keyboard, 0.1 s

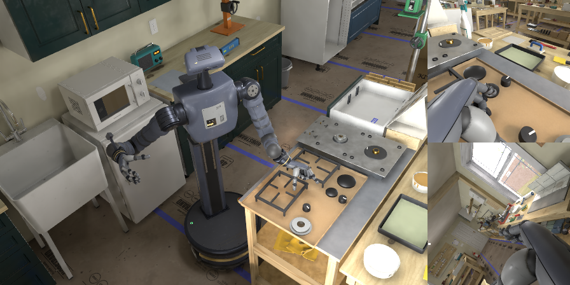R -413 1010 1113, 96 -7 -26, -26 1 -97, 96, tips 15 -12 123, 21 106 124, 4 106 125, -13 107 122, -28 104 102. L 293 1310 1214, 17 77 -61, -96 0 -27, 71, tips 15 12 123, 15 -106 124, 6 -44 75, -10 -40 66, -22 -39 59. Base. Camera 2269, -7 63 77, 99 11 0

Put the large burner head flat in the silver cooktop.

L> a13 f3 s20 e2
